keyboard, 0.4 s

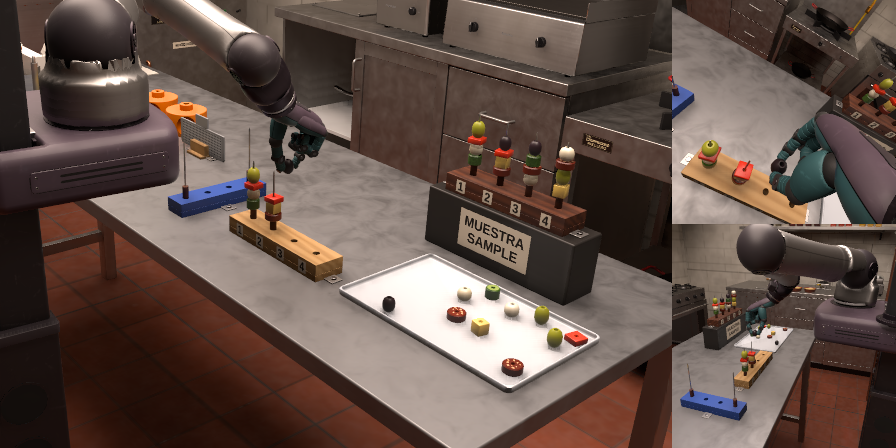R -58 489 1340, -13 98 15, 76 0 65, 6, tips 15 32 124, 16 61 125, 7 45 63, -10 43 56, -22 42 51. Base. Camera 657, 2 41 91, 100 -5 0

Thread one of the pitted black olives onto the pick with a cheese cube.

> a14 f2 w15 x6
